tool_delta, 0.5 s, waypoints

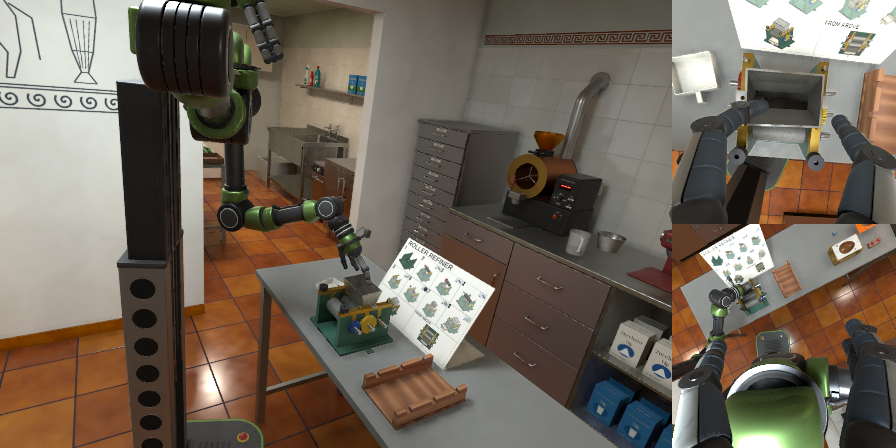R -131 -27 874, 42 90 7, 14 1 -99, 126, tips 0 -75 146, 12 74 147, -12 74 147. L 135 595 1193, 34 92 20, 50 0 -87, 90, tips 0 63 146, 12 -25 146, -12 -63 147. Base. Camera 1666, 4 34 94, 99 -10 0

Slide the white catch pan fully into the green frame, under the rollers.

R480506489500501500500 L489498488500502500467t500477500i500502500m500521500 B400468502
